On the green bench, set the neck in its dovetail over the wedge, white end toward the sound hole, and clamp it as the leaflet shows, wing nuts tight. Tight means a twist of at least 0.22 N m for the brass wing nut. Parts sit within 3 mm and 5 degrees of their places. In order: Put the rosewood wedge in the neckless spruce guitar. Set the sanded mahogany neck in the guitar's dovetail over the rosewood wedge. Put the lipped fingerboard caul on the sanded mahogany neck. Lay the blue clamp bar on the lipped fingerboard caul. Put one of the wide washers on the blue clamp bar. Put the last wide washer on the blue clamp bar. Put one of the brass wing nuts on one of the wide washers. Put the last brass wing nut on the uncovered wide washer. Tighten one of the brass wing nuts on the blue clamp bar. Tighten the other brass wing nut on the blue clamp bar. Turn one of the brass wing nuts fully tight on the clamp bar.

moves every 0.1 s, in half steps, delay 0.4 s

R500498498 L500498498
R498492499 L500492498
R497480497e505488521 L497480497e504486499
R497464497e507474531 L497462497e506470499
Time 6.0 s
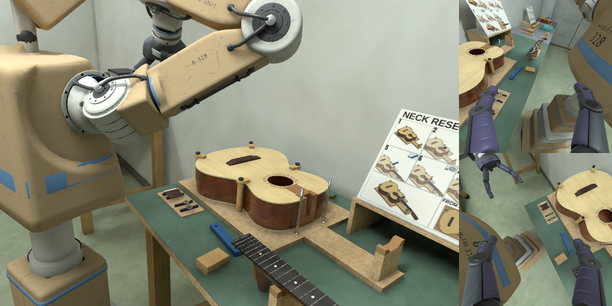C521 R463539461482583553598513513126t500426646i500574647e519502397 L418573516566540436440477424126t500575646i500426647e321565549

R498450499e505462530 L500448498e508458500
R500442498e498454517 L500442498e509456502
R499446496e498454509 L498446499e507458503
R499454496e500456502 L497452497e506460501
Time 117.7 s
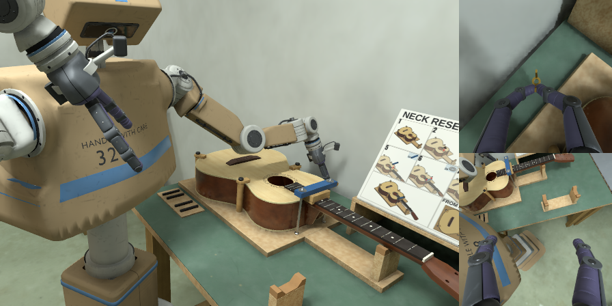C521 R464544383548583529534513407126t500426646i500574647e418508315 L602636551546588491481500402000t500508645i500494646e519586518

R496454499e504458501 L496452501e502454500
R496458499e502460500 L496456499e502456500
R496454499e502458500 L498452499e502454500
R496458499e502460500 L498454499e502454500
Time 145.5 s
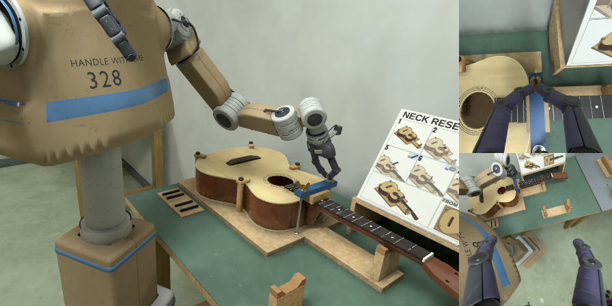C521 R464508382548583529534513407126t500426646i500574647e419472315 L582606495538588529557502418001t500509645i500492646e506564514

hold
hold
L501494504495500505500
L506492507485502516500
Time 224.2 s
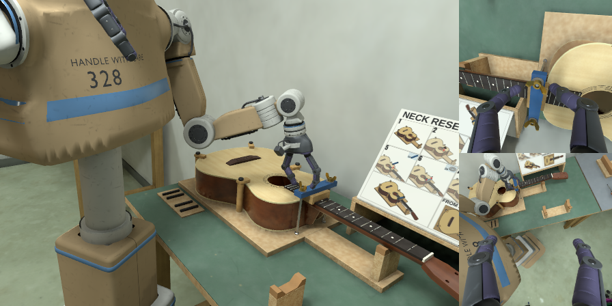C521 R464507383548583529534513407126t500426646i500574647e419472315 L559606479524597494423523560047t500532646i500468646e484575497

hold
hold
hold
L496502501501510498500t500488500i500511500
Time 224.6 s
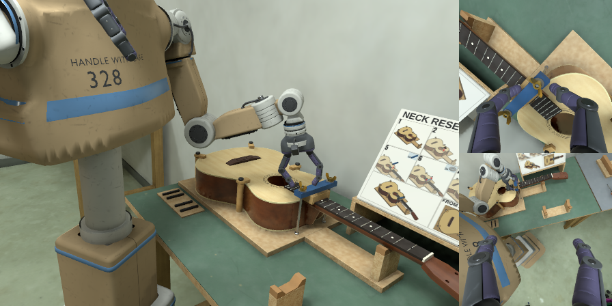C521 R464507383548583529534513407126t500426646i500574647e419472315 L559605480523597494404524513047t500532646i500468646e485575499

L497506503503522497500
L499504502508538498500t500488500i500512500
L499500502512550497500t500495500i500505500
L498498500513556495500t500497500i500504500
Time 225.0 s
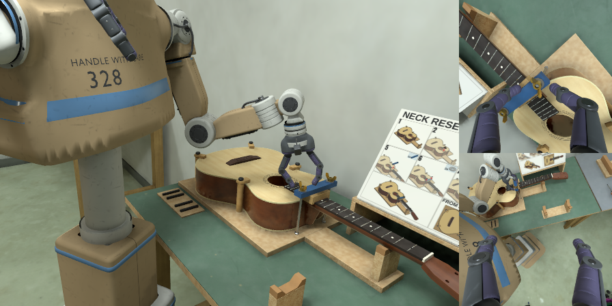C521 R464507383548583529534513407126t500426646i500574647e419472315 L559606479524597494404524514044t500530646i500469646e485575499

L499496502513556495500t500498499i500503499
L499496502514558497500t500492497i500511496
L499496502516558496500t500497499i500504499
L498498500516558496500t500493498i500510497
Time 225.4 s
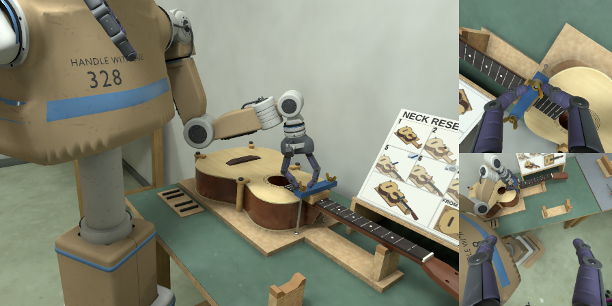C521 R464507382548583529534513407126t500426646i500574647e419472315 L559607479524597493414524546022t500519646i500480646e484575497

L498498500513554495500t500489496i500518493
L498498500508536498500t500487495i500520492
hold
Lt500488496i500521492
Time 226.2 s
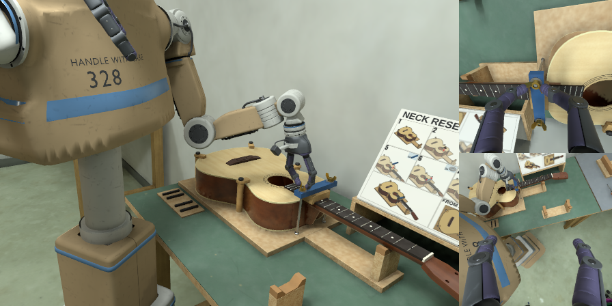C521 R464507383548583529534513407126t500426646i500574647e420472315 L559606480523597494446518582020t500516645i500480647e484575495

L502476501502512501500t500496498i500511495
L510456508500504502500t500508500i500498498
L536450524501492504500t500515500i500489499
L562468545500478508500t500515500i500485501
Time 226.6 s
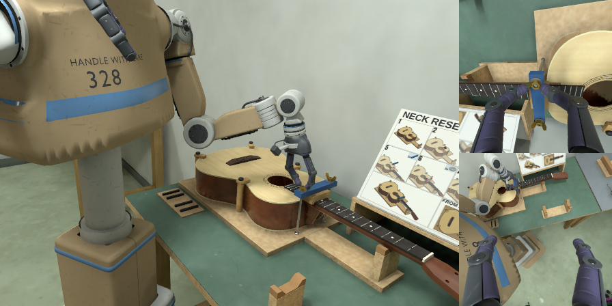C521 R464508383548583529534513407126t500426646i500574647e420472315 L559606480523597494446518582020t500517645i500480647e484575495

L574488555498472509500t500510501
L577496558498470509500
L575500557498468509500
L570504554498466509500
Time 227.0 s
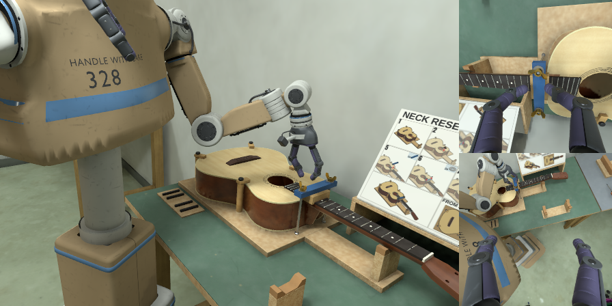C521 R464507382548583529534513407126t500426646i500574647e419472315 L566599484519598496438515577040t500529646i500473646e494571495

L547522536499470504500
L523536521499470502500
L506528509496454501500
L499510504494432501500
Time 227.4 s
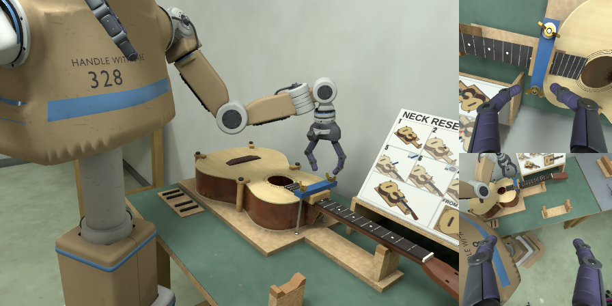C521 R464507383548583529534513407126t500426646i500574647e419472315 L581600495512599498421511561048t500533646i500468646e509561501

L498498500492420500500
L496498499492422500500
L496498499496452499500
hold
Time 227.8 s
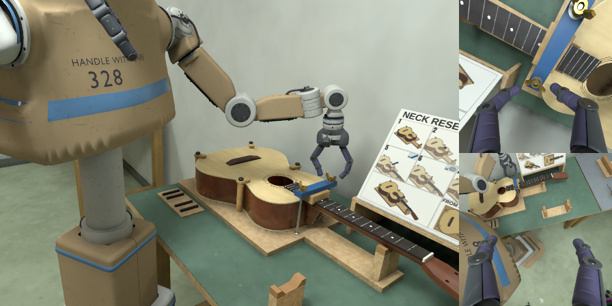C521 R464507383548583529534513407126t500426646i500574647e419472315 L585606498510599499406510532049t500533646i500468646e512559503

hold
L498498500500500500500
hold
hold
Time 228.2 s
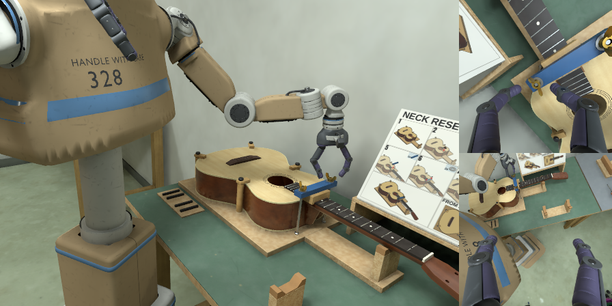C521 R464507383548583529534513407126t500426646i500574647e419472315 L585606498511599499401511495049t500533646i500468646e511559503

hold
hold
L496496501
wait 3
L498500499500510500500t500488500i500511500
L497502497502522500500
L495502497504542499500t500487500i500512500
L496500499506558499500t500494500i500505500
L498498500508568498500t500496500i500504500
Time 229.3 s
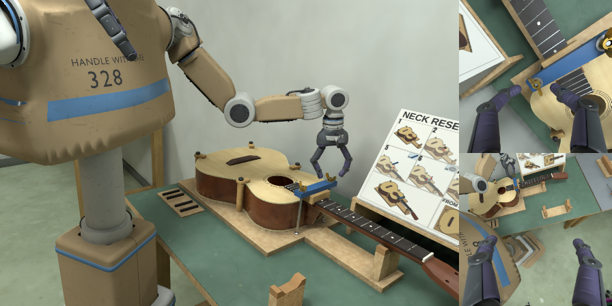C521 R464507383548583529534513407126t500426646i500574647e419472315 L585606498511599499401510495048t500533646i500468646e512559503

L499496502508568498500t500498499
L499496502506568501500t500492497i500511497
L496496501506568501500t500489496i500516494
L496496501508570500500t500486495i500519493
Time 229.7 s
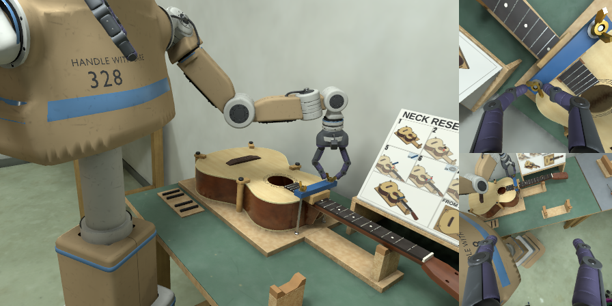C521 R464507383548583529534513407126t500426646i500574647e419472315 L585607497511599499405511528023t500519646i500480646e511560502

L496496501508570498500i500520492
L496496501506570499500i500518493
L498496500506572501500t500488495
L498496500508572500500t500489496i500516494
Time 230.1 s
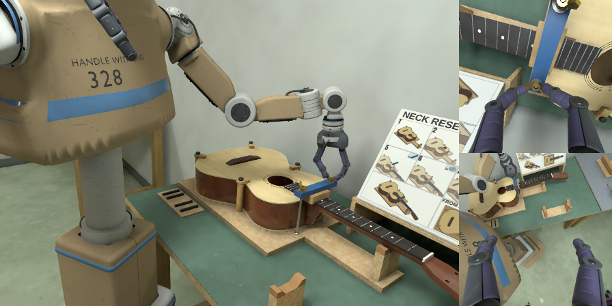C521 R464507383548583529534513407126t500426646i500574647e419472315 L585607497511599499430508570020t500518646i500481646e512559503

L498496500508568498500i500515495
L498496500504544499500
Lt500489496
Li500514495
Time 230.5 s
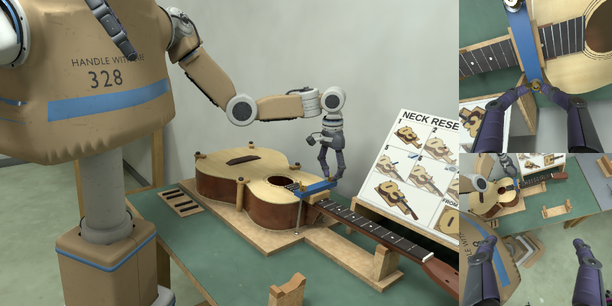C521 R464507383548583529534513407126t500426646i500574647e419472315 L585607497510599499472504596019t500517646i500482646e513558503

hold
L498496500502498500500t500490496i500513496
L498494500500480500500t500498498i500505498
L498490500496462499500t500514500i500488501
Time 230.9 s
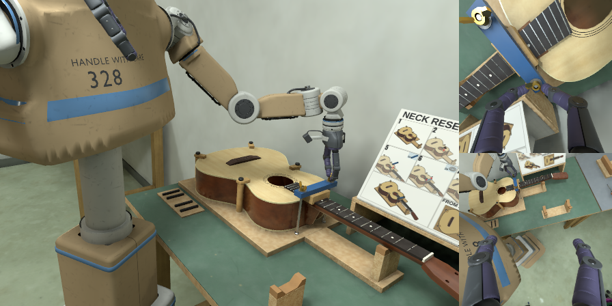C521 R464507383548583529534513407126t500426646i500574647e419472315 L585607497510599498496502600019t500518646i500482646e513557503

L496480501496462499500t500524500i500476501
L494464501497474497500t500526500i500474501
L484440500498488484500t500516500i500483500
L467422501498496472500t500506500
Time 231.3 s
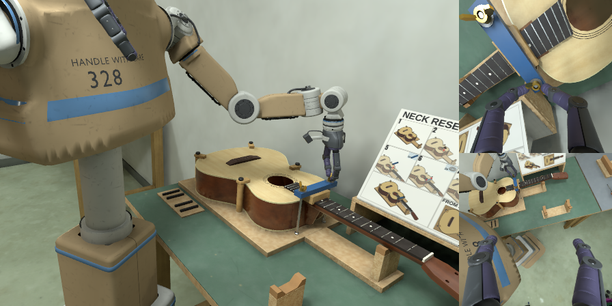C521 R464507383548583529534513407126t500426646i500574647e419472315 L585606497510599499485502599019t500518646i500482646e513558503

L437428504498500464500
L415446507497502462500
L403462508497500462500e393550445
L407472507498500466500
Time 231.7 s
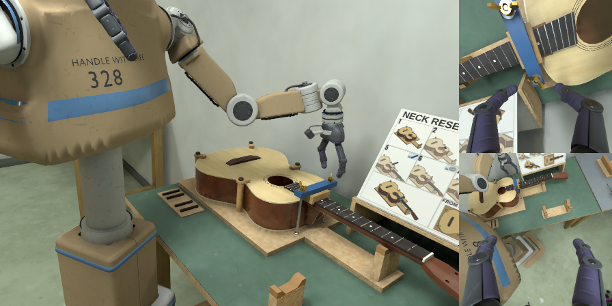C521 R464507383548583529534513407126t500426646i500574647e419472315 L583597497518598498470507595069t500544646i500458647e508562498

L436482507499500480500
L477492505501500494500
hold
hold
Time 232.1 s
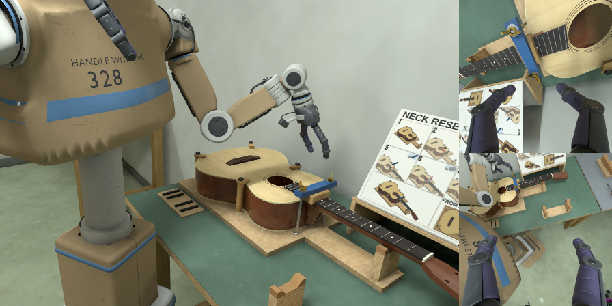C521 R464507383548583529534513407126t500426646i500574647e419472315 L567587498545589496473517595070t500544646i500457647e486573487

hold
hold
L494498501
L497498503
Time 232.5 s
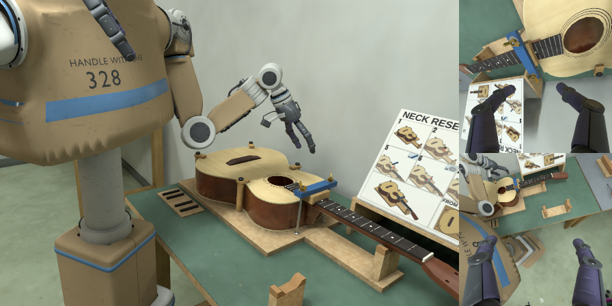C521 R464508382548583529534513407126t500426646i500574647e420472315 L562585498550586496474519595070t500544646i500457647e483573485

hold
hold
hold
hold
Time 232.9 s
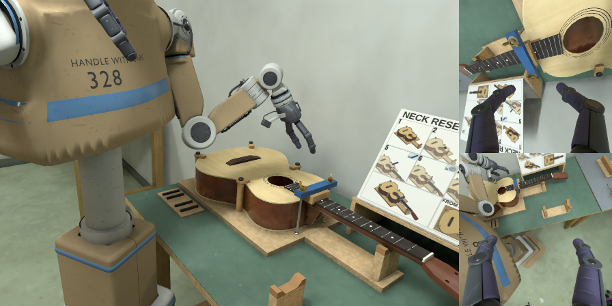C521 R464507383548583529534513407126t500426646i500574647e419472315 L562585499550587496474519595070t500544646i500457647e482573485

hold
hold
hold
hold
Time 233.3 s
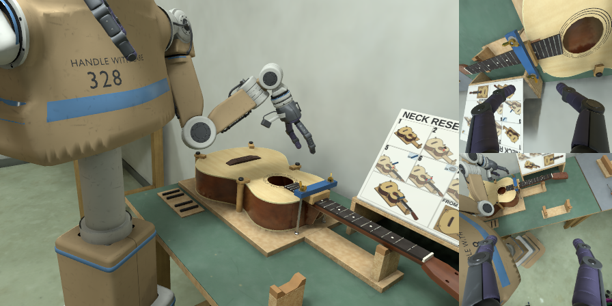C521 R464508383548583529534513407126t500426646i500574647e419472315 L562585499550587496474519595070t500544646i500457647e482573485

hold
hold
hold
hold
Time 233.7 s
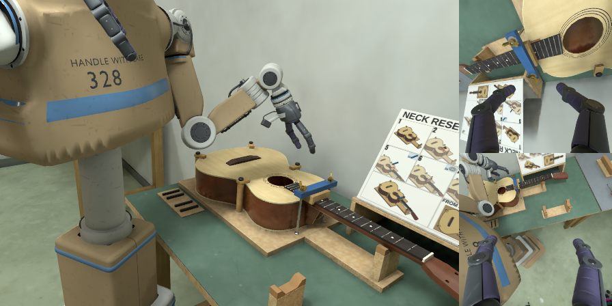C521 R464507383548583529534513407126t500426646i500574647e419472315 L562585499550587496474519595070t500544646i500457647e482573485

hold
hold
hold
hold
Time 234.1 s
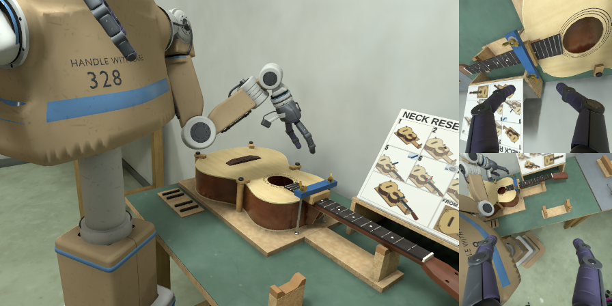C521 R464507383548583529534513407126t500426646i500574647e419472315 L562585499550587496474519595070t500544646i500457647e482573485

done
